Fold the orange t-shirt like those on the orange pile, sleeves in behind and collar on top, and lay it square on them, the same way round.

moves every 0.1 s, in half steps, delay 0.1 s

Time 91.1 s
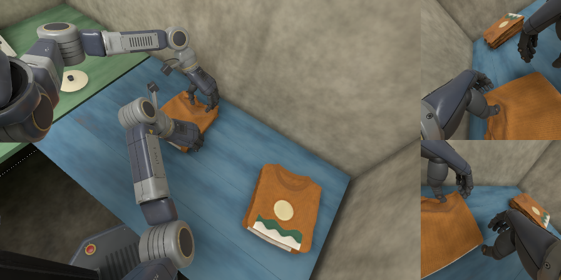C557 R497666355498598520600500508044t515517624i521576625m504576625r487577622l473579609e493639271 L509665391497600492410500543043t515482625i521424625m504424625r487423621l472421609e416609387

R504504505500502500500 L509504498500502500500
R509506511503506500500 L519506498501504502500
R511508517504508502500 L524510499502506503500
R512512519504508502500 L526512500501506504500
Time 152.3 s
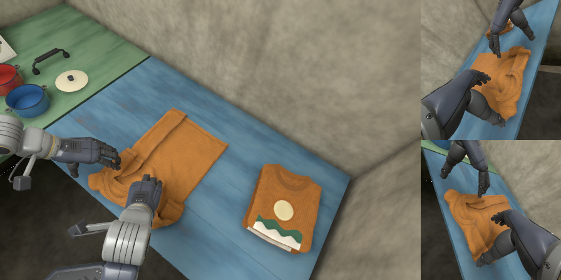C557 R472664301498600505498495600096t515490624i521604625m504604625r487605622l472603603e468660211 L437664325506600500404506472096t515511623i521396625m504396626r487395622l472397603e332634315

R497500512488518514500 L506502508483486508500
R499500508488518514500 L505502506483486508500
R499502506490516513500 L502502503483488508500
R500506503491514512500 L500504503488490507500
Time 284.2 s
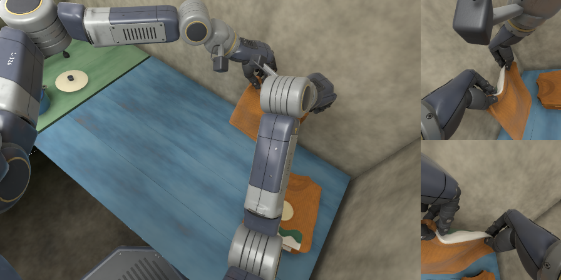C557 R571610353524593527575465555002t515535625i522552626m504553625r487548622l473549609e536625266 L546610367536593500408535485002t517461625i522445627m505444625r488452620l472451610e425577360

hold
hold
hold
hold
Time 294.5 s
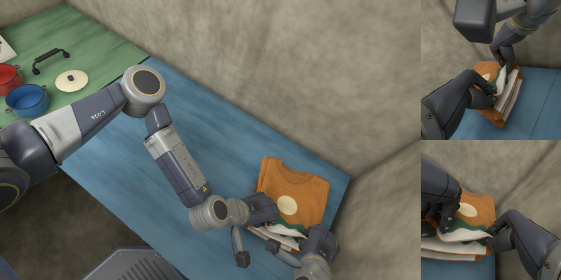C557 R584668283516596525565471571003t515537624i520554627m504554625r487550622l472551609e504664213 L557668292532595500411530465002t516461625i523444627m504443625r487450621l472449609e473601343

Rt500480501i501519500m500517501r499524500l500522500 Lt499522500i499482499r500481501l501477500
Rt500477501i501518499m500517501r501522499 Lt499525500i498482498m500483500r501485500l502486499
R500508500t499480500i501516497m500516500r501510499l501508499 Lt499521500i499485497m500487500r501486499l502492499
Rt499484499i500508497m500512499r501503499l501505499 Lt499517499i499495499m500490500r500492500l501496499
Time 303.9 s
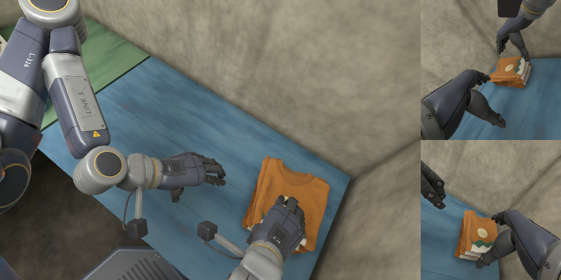C557 R547635285518594529564466569096t515487623i521606624m504606625r487607622l472604602e509663216 L508634302530595507410530468096t515512623i521395624m504394626r487393622l473398604e437571358

hold
hold
hold
hold
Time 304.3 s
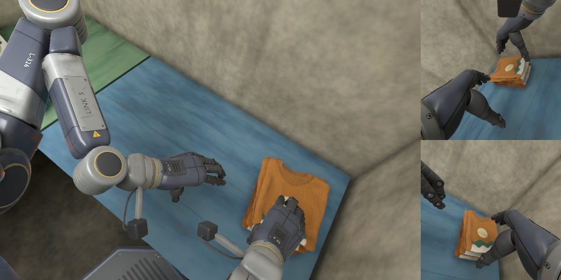C557 R547635285518594529564466569096t515487623i521606624m504606625r487607622l472604602e509663216 L508635302530595507410530468096t515512623i521395624m504394626r487393622l473398604e437571358

done
